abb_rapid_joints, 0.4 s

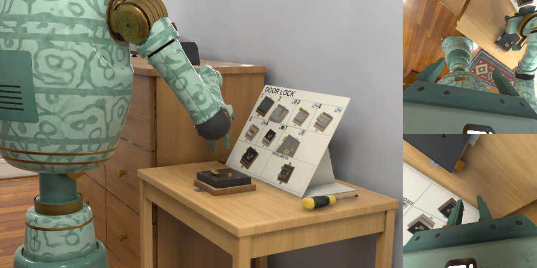R joints 24 28 -29 110 75 -137 -113, 438 -250 893, 18 -13 -97, -28 94 -18, 32. L joints 81 10 -61 111 146 -140 144, 331 -19 1143, -12 -16 -98, -16 -97 18, 110. Torso joints 389. Base. Camera -1076 -1072 1237, 85 50 -18, 51 -86 1
T_ROB_R: MoveAbsJ [24.3,27.8,-28.5,110.4,74.8,-137.0,-112.9], vmax, fine, tool0;
T_ROB_R: g_MoveTo 31.8;
T_ROB_L: MoveAbsJ [81.0,9.7,-61.2,111.1,146.0,-140.2,143.6], vmax, fine, tool0;
T_ROB_L: g_MoveTo 110.0;
Set_torso [389.0];
Set_base [0.0,0.0,0.0];

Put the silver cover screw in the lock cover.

T_ROB_R: MoveAbsJ [21.9,20.6,-23.0,108.8,62.2,-131.8,-86.6], vmax, fine, tool0;
T_ROB_L: MoveAbsJ [80.9,9.7,-61.2,111.1,145.9,-140.2,143.6], vmax, fine, tool0;
